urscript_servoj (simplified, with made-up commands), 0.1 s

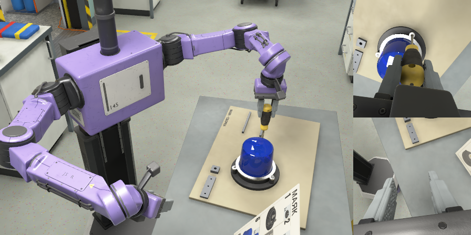R joints 107 45 72 68 114 108 -124, 561 -200 1081, -24 67 -71, 94 34 0, 50. L joints 102 60 94 99 -33 -133 -136, 500 305 1078, -2 2 -100, 69 72 0, 32. Torso joints 751. Base. Camera 1110 -572 1864, -62 50 -61, 64 76 -3
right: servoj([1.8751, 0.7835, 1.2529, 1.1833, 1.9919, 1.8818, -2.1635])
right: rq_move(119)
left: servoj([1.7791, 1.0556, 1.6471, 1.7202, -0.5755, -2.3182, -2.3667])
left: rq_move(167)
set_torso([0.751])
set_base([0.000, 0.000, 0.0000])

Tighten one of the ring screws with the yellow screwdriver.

right: servoj([1.8749, 0.7841, 1.2527, 1.1833, 1.9920, 1.8820, -2.1644])
left: servoj([1.8756, 1.0502, 1.5379, 1.6983, -0.5486, -2.2736, -1.9861])
left: rq_move(255)
